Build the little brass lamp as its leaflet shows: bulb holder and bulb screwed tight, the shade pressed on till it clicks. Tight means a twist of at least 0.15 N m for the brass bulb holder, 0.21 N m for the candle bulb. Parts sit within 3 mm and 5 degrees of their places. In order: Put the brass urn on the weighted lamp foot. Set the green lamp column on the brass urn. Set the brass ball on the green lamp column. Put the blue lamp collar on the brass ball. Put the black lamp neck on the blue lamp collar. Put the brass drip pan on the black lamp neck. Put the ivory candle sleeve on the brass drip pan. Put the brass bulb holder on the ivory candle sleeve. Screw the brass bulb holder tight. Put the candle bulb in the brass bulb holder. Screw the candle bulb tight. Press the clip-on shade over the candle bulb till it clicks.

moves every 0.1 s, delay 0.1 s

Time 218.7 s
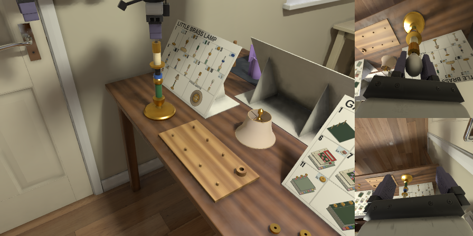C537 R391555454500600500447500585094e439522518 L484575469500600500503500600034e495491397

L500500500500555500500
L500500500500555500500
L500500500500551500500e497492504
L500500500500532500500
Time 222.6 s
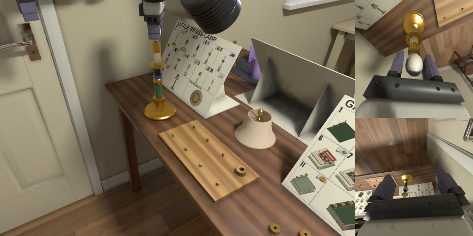C537 R391555454500600500447500585094e440522518 L484575470500600500501500400044e521533397

L500500500500447500500e519521514
L500500500500446500500
L500500500499447500500e518518516
L500501500499450500500e510511510
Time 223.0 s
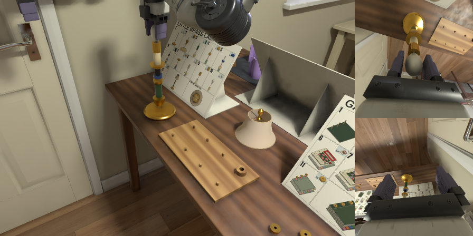C537 R391555454500600500447500585094e440522518 L484575469500600501570500429044e530543403

L500500500500468501500
L500500500500488501500
hold
hold
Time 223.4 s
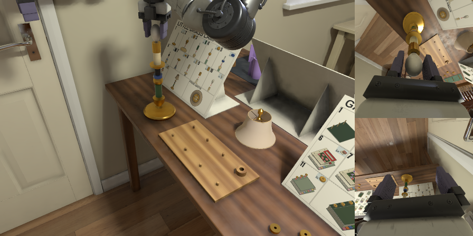C537 R391555454500600500447500585094e439522518 L484576469500600500595500469044e533546406

L499500500500500500485
L500500500
hold
hold
hold
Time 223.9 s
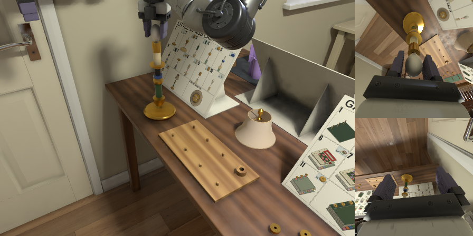C537 R391555454500600500447500585094e439522518 L484576469500600500595500469044e533546406

hold
L500500500500504500500
L500500500500522500492e490489490
L500500500500542500500
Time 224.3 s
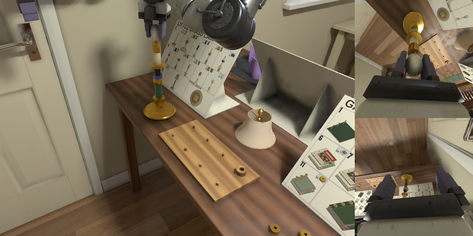C537 R391555454500600500447500585094e439522518 L484576469500600500595500467034e533546406

L500500500500552500500
L500500500500554500500
L500500500500554500500e478475485
L500500500500555500500
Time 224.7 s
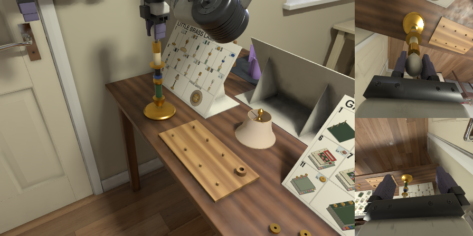C537 R391555454500600500447500585094e440522518 L484576469500600500554500416034e525538399

L500500500500555500500
L500500500500554500500
L499500500500554500500
L499500501500554500500e481474494
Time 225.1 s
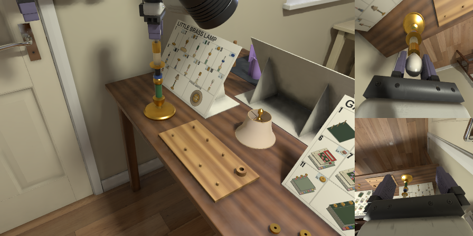C537 R391555454500600500447500585094e440522518 L484576469500600500478500402034e517528394

L500500501500555500500
L500500501500555500500
L500500501500555500500
L500500501500554500500
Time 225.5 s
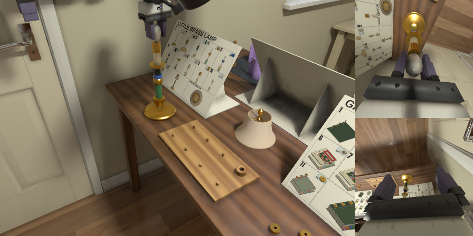C537 R391555454500600500447500585094e440522518 L484576469500600500415500447034e510518393

L500500501500554500500
L500500501500554500500e484475502
L500500501500555500500
L500500501500555500500
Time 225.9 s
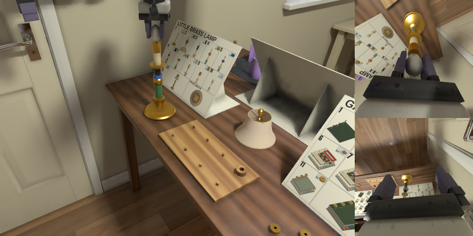C537 R391555454500600500447500585094e440522518 L484576469500600500402500522034e503508393

L500500501500554500500
L500500501500554500500
L500500501500555500500
L500500500500555500500
